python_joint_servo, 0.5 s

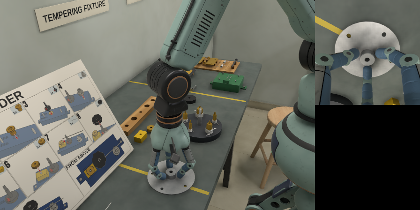R joints -45 30 115 -11 31 54, 293 320 873, 0 -1 -100, 100 1 0, 32, tips 0 -24 146, 21 12 146, -21 12 147. Torso joints 276. Base. Camera 78 790 1357, 40 -77 -49, -90 -44 -4
arm.servo_j([-0.793, 0.518, 2.003, -0.195, 0.538, 0.944])
arm.gripper.move(0.032)
arm.move_thumb(0.000, -0.024, 0.146)
arm.move_index(0.021, 0.012, 0.146)
arm.move_middle(-0.021, 0.012, 0.147)
torso.move(0.276)
base.move(0.000, 0.000, 0.000)

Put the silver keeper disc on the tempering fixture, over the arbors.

arm.servo_j([-0.792, 0.523, 2.004, -0.197, 0.530, 0.945])
arm.gripper.move(0.010)
arm.move_thumb(0.000, -0.013, 0.143)
arm.move_index(0.007, 0.004, 0.141)
arm.move_middle(-0.007, 0.004, 0.141)
